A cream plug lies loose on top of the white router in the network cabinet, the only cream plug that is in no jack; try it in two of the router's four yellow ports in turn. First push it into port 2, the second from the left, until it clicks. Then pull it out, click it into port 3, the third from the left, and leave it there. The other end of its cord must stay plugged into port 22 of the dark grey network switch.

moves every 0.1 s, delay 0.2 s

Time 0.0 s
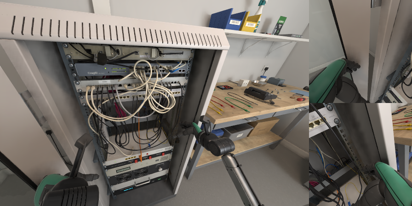C529 R536596355425553540550504587096t515488623i521606624m504606625r487607622l472604602e581607239 L442593293496584554600500507096t515512623i521394624m504394625r487393622l472396602e450612211

hold
Rm500498500
Ri498500500m500481499r500489501l500498501
Ri496500500m500456485r500458494l502476507
Ri495500500m502446462r502437467l506446496
Rm502461457r503451448l507440468
Ri498500500m502484471l505464455
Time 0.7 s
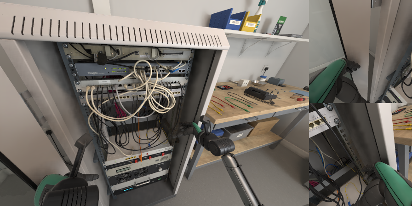C529 R536596355425553540550504587085t515488623i518605624m504570616r487575619l473587608e581607239 L442593293496584554600500507096t515512623i521394624m504394625r487393622l472396602e450612211

Rl501490466
Rm500499494l500501485
Rm500500495r500500498l500501496
R500503500r500501496l500501497 L500503500
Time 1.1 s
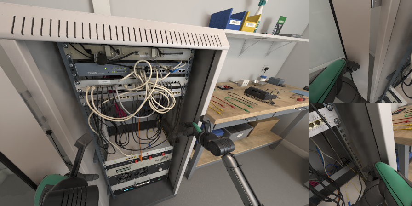C529 R536596355425553540550504587072t515488623i515605624m506544579r490539571l479538564e581607239 L442593293496584554600500507096t515512623i521394624m504394625r487393622l472396602e450612211

R500511500r500501496e500509500 L500510500e501510501
R500520500499500500500r500500498e501519501 L500522501498500500500e501520503
R500527501r500500499e500524501 L500535503496500499500e501526501
R500527502e499523499 L499542504496500499500e501524495
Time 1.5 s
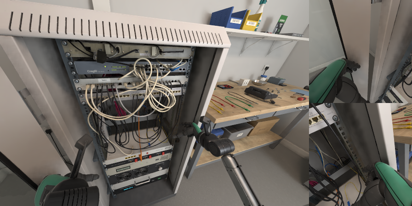C530 R537597353426554540550505587072t515488623i515606624m506544574r490540566l478539560e582606237 L443594291496585553600500507096t515512623i521394624m504394625r487393622l472396602e451612209

R500525500e500523499 L499540502496500499500e500524494
R500520499e501522500 L500535500497500499500e500524499
R500518499e501522502 L500532501497500499500e500524501
R499518500e501523502 L499533501496500499500e501524501
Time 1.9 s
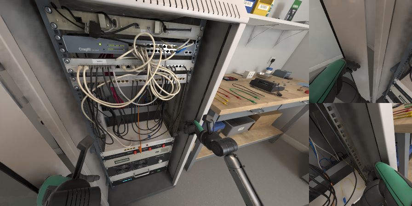C533 R538596348426554540550505587072t515488623i515606624m506544574r490540566l478539559e583603231 L444599287497588548600499507096t515512623i521394624m504394625r487393622l472396602e452609202

R500513500e501523504 L499528501497500499500e501525504
R500504499501500500500e502518505 L500516500498500499500e501520507
R500498499
L500499500
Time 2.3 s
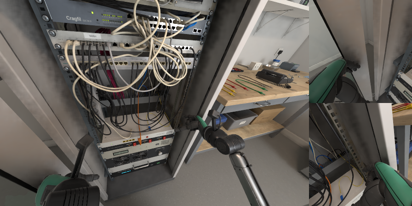C536 R541591342426554540550505586072t515488623i515606624m506544574r490540566l478539559e585601226 L446600282499590544600498507096t515512623i521394624m504394625r487393622l472396602e454607197

hold
R500502500
hold
R498505498503497496500t500506502i500495502
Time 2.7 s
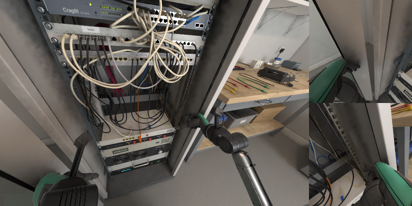C536 R541589341426553541550504586072t515488623i515606624m506544574r490540566l478539559e586602226 L446599282499590544600498507096t515512623i521394624m504394625r487393622l472396602e454608198

R495510493506494491500t500511502i500489502
R493514490509492487500t500511501i500489501
R493515490510491486500t500511500i500488500
R493515490509490486500t500509499i500490499
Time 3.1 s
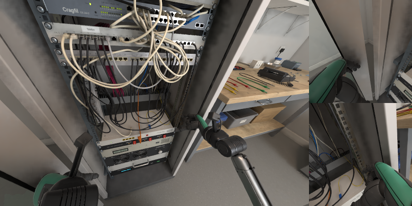C537 R539592339428557540545495589059t515496625i515597626m506544574r490540566l478539559e587600224 L446599282499590544600498507096t515512623i521394624m504394625r487393622l472396602e454608198

R493515490509490486500t500510500i500489500
R492515490510490486500t500511500i500488500
R492515489510491486500t500511500i500488500
R491514490509491486500t500510500i500488500
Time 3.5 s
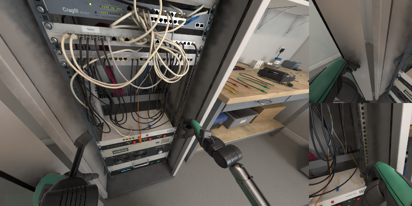C537 R537599335436566539529473592040t515509625i515583625m506544574r490540566l478539559e593596218 L446599282499590544600498507096t515512623i521394624m504394625r487393622l472396602e454608198

R490514490509490486500t500509500i500495500
R489514490509490486500t500504500
R487512491510491486500t501515497i502483496m500500499r500501499l501500499
R485511491510491486500t500501500i500498500m500500501r500501500l501500500
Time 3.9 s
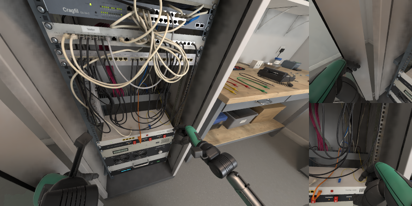C536 R533605331445573541508456590021t515521625i516571625m506544574r490540566l478539559e598592215 L446599281499590544600498507096t515512623i521394624m504394625r487393622l472396602e454608198

R484510492509490486500t500508498i500493498m501500500
R483509493509490486500t499496501i498507502m500500501
R482508493509491486500i499505501
R481507493510491486500r500499500
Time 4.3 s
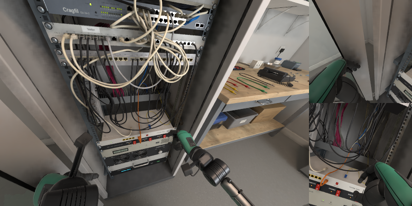C536 R527610327455578545485445582010t515529623i516563624m507543574r490541566l479539559e600590215 L446599282499590544600498507096t515512623i521394624m504394625r487393622l472396602e454608198

R481506494510490486500
R481505495509490486500
R481504495509491486500
R480503496509491487500
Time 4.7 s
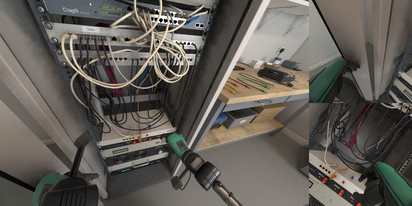C536 R519613325466579551462439569017t515525624i515569625m506543575r490540566l479539559e600591218 L446599282499590544600498507096t515512623i521394624m504394625r487393622l472396602e454608198

R480503496509490487500
R480503496509490486500
R480503496510491486500
R480502496510491486500
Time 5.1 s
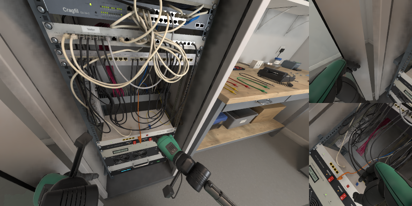C536 R511615323474578558441440554017t515524624i515569625m506543575r490540566l479539559e601592224 L446599282499590544600498507096t515512623i521394624m504394625r487393622l472396602e454608198

R480503496509490486500
R480503496509490486500
R480504497509490486500
R479503498509490487500
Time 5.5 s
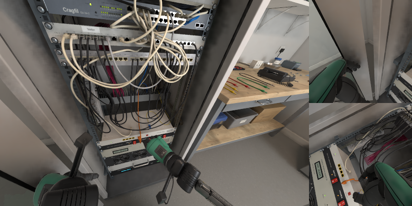C536 R503616322482573566423448537017t515524624i515569625m506543575r490540566l479539559e600594232 L446599282499590544600498507096t515512623i521394624m504394625r487393622l472396602e454608198

R480504499509491487500
R481504500509491486500
R481504501510490486500
R481505503510490486500
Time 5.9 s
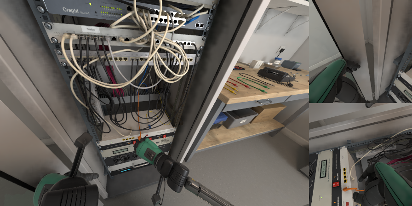C537 R494617322487567574409462519017t515524624i515569625m506543575r490540566l479539559e598595242 L446599281499590544600498507096t515512623i521394624m504394625r487393622l472396602e454608198

R481505506509490486500
R484505509509491486500
R486505511509491487500
R487505513507492489500
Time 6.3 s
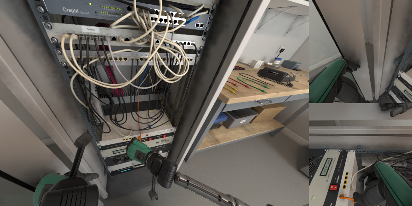C536 R486619324490557581402481501017t515524624i515569625m506543575r490540566l479539559e595595254 L446599282499590544600498507096t515512623i521394624m504394625r487393622l472396602e454608198

R487505514505493491500
R491503511503496495500
R496501505502498498500
hold
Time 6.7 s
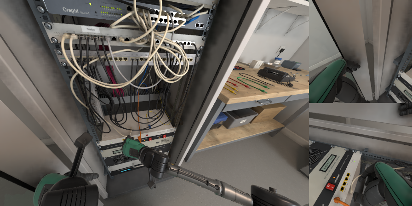C537 R481621330490550586401498489017t515524624i515569625m506543575r490540566l479539559e590594264 L446599281499590544600498507096t515512623i521394624m504394625r487393622l472396602e454608198

hold
R500500501
R498501509
R495501519499501500500
R492503529
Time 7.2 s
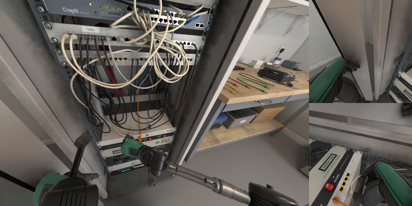C536 R480621331489550586401499488017t515524624i515569625m506543575r490540566l479539559e589593266 L446599282499590544600498507096t515512623i521394624m504394625r487393622l472396602e454608198

R490504534500501500500
R491505534
R492507530500501500500
R495509521
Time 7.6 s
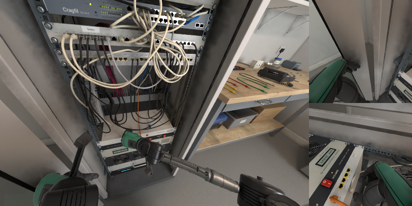C537 R477623342490550586401499490017t515524624i515569625m506543575r490540566l479539559e584593272 L446599281499590544600498507096t515512623i521394624m504394625r487393622l472396602e454608198

R498510513
R500506506
R500502502
hold
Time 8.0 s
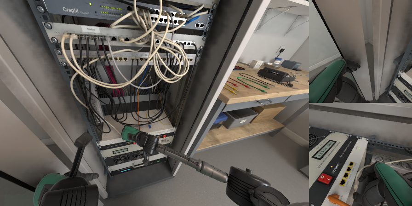C537 R475626352491550586400499491017t515524624i515569625m506543575r490540566l479539559e578592276 L446599281499590544600498507096t515512623i521394624m504394625r487393622l472396602e454608198

R500500499500501500500
hold
hold
hold
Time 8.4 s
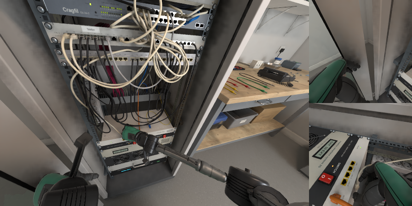C536 R475627352492550586400499491017t515524624i515569625m506543575r490540566l479539559e578593276 L446599281499590544600498507096t515512623i521394624m504394625r487393622l472396602e454608198

hold
hold
R500501500
R499503499
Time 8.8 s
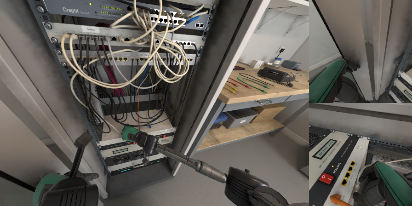C537 R475627352492550586400499491017t515524624i515569625m506543575r490540566l479539559e578593276 L446599281499590544600498507096t515512623i521394624m504394625r487393622l472396602e454608198

R500504499
R500504500
R500500500t502501500
hold
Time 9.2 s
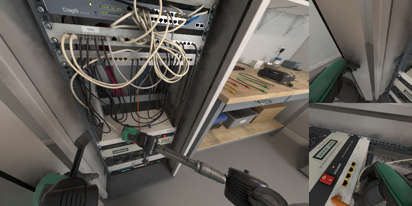C536 R475628352492550586400498491017t514524624i515569625m506543575r490540566l479539559e577593276 L446599282499590544600498507096t515512623i521394624m504394625r487393622l472396602e454608198

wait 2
Rt503501500
hold
Rt503502500
Rt502506500i500496500
Rt501505500
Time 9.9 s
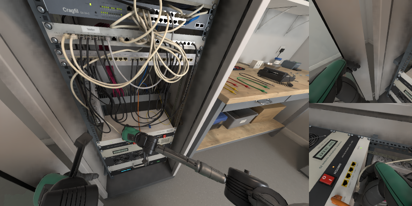C536 R475628352492550586400499491017t514524624i515569625m506543575r490540566l479539559e577593276 L446599282499590544600498507096t515512623i521394624m504394625r487393622l472396602e454608198

R500500500t501505500i500495500
Rt501505500i500495500
Rt501505500i500495500
Rt501505500i501494500
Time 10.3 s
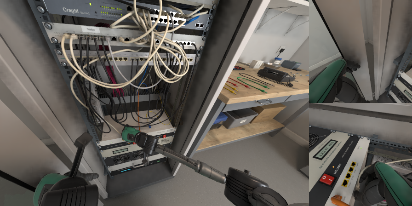C536 R475628352492550586400499491009t514530625i515564626m506543575r490540566l479539559e577593276 L446599282499590544600498507096t515512623i521394624m504394625r487393622l472396602e454608198

Rt501505500i501494500
Rt501505500i501494500
Rt501501500i501494500
Rt501506498i501492498m500500499
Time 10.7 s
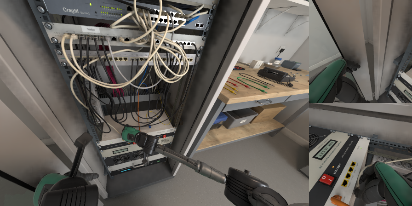C536 R475628352492550586400498491003t514534625i516560626m506543575r490540566l479539559e577593276 L446599282499590544600498507096t515512623i521394624m504394625r487393622l472396602e454608198

Rt501512497i502487496m500500497r500500497l500500498
R501501501500500500500t501514496i502486495
Rm500500497r500500497l501500497
Rm500500497r500500497
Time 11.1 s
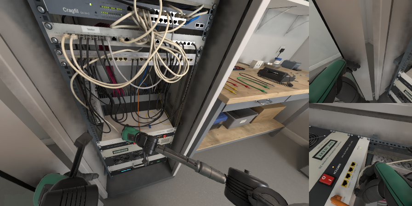C536 R475628352492550586400498491001t515535625i516558626m506544573r490540564l479539558e577593276 L446599282499590544600498507096t515512623i521394624m504394625r487393622l472396602e454608198

Rm500500497r500500497l501500498
Rm500500497r500500497l500500498
hold
R500497497t502518494i503481493m500500497r500501497l500500498
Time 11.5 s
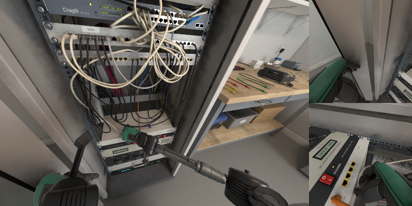C536 R475628352491550586400498491001t514535625i516558626m506544569r491540561l479539555e577593276 L446599282499590544600498507096t515512623i521394624m504394625r487393622l472396602e454608198

R500491491500500500500t503521492i504478491m500500497l500501498
R500489481502498501500t502519494i503481493m500500497
R500494470506496503500t501513496i502487495m500500497r499501498l500501498
R500500462508495505500t501511497i502488496m500501498
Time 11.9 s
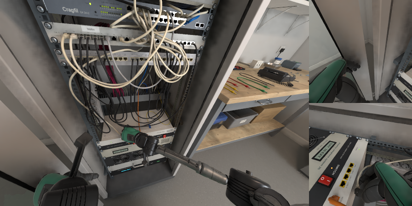C537 R475625349491550586400498491000t515536625i516557626m506544566r491540558l479540553e578593275 L446599281499590543600498507096t515512623i521394624m504394625r487393622l472396602e454608198

R499505459509495506500t502513496i503486495m500501498r499501499l500501499
R499513470509495505500t502515495i503484494r500502499
R500524485508495504500t502517494i503482493
R500527497506497503500t502519493i502481492
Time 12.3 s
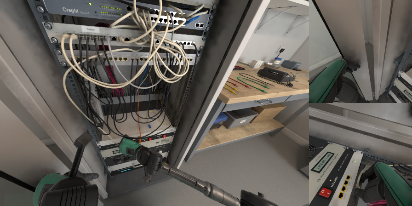C536 R474626334481539590402492483001t515535625i517558626m506545563r490541556l478541551e583598262 L446599282499590544600498507096t515512623i521394624m504394625r487393622l472396602e454608198

R500522501t501513496i501486495
R499512502t501511497i502488497
hold
Ri502488496
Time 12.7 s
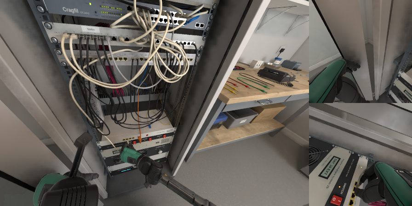C537 R474635333477532592403490479001t515535625i516558626m506545563r490543556l478541551e579604250 L446599281499590544600498507096t515512623i521394624m504394625r487393622l472396602e454608198

Rt501513497i502487496
R500500500
hold
hold
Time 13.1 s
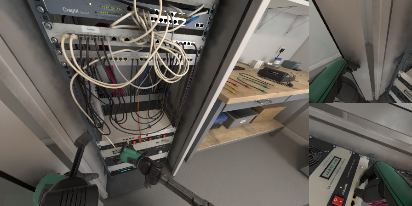C536 R474636333477532592403490479001t515535625i516558627m506545562r490543556l478541551e578604249 L446599282499590544600498507096t515512623i521394624m504394625r487393622l472396602e454608198

hold
hold
R500499500500499500500
hold
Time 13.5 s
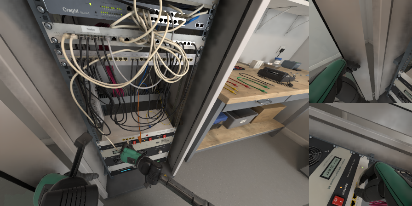C536 R474636333477532592403490479001t515535626i516558627m506545562r490543556l478541551e578604249 L446599281499590544600498507096t515512623i521394624m504394625r487393622l472396602e454608198

hold
R500500499
hold
hold
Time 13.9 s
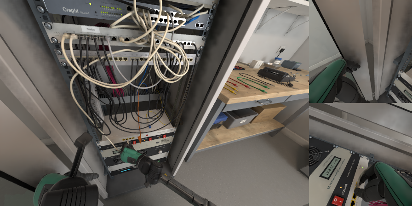C537 R474636333476532592403490478001t515535626i516558627m506545562r490543556l478541551e578604250 L446599281499590544600498507096t515512623i521394624m504394625r487393622l472396602e454608198

R500500500
hold
hold
hold
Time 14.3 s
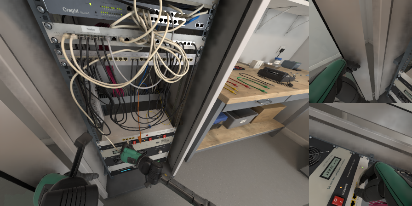C537 R474636333476532592403490478001t515535626i516558627m506545562r490543556l478541551e578604250 L446599281499590544600498507096t515512623i521394624m504394625r487393622l472396602e454608198

hold
hold
hold
R499499502
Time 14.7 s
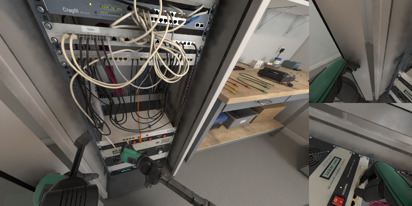C536 R474636333476532592403490478001t515535626i516558627m506545562r490543556l478541551e578604250 L446599282499590544600498507096t515512623i521394624m504394625r487393622l472396602e454608198

R499499504
R499499505
R499499504500500499500
hold
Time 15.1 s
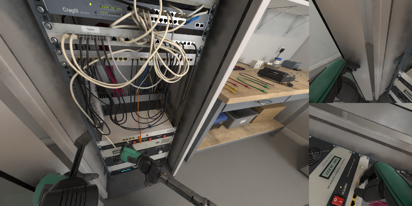C536 R474636334476532592403490478001t515535626i516558627m506545562r490543556l478541551e578604251 L446599281499590544600498507096t515512623i521394624m504394625r487393622l472396602e454608198

hold
R500500500
hold
hold
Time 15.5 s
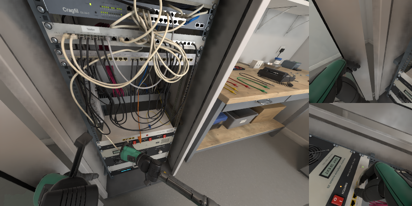C536 R473636335477532592403491478001t515535626i516558627m506545562r490543556l478541551e578603252 L446599282499590544600498507096t515512623i521394624m504394625r487393622l472396602e454608198

R500499501
hold
R500500501
Rt501514496i502486496
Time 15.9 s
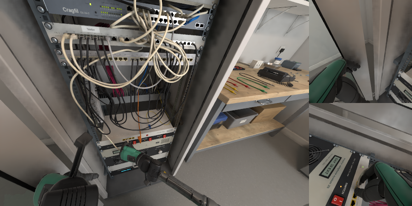C536 R473636335477532592403491478001t515535626i516558627m506545562r490543556l478541551e578603252 L446599282499590544600498507096t515512623i521394624m504394625r487393622l472396602e454608198

hold
Rt502515495i503484494
Rt502519493i504479492m500500501
R498499501t503528488i505471487r500500501
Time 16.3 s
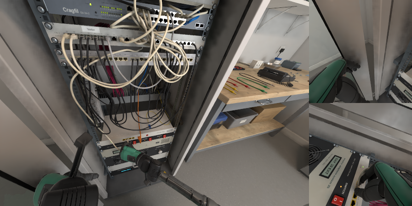C536 R473636335477532592403491478001t515536625i515558627m506545562r490543556l478541551e578603253 L446599282499590544600498507096t515512623i521394624m504394625r487393622l472396602e454608198

R497500501t502524491i503475490
R497500500t502522492i502477491r500501500
R497500500t503525490i504473488m500500499
R498502500t503529488i505469486
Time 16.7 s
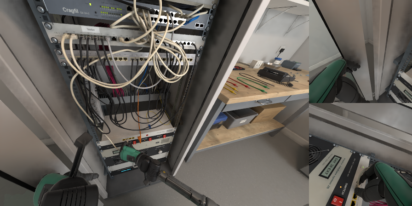C536 R473636335477532592403491478000t515536625i517558627m506545563r490543557l478541551e577603253 L446599282499590544600498507096t515512623i521394624m504394625r487393622l472396602e454608198

R499503500t503532486i507466484
Rt503535483i507464481
Rt504538481i508461478
hold
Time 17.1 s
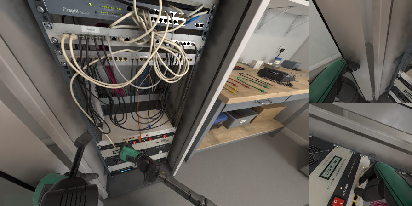C536 R472637335477532592403491478000t516536625i516557627m506545563r490543556l478541551e576604252 L446599282499590544600498507096t515512623i521394624m504394625r487393622l472396602e454608198

hold
R498501501
hold
hold
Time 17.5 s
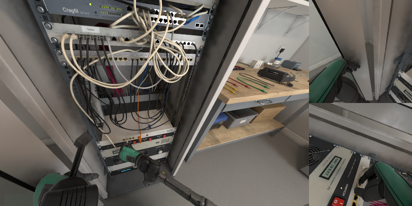C536 R472637335477532592403491479000t516536625i516557627m506545562r490543556l478541551e576604252 L446599282499590544600498507096t515512623i521394624m504394625r487393622l472396602e454608198

R499500500
hold
hold
hold
R499501501
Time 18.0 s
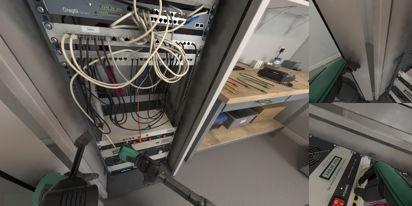C536 R472637335477532592403491479000t516536625i516557627m506545562r490543556l478541551e576604252 L446599282499590544600498507096t515512623i521394624m504394625r487393622l472396602e454608198

hold
hold
hold
R499501500
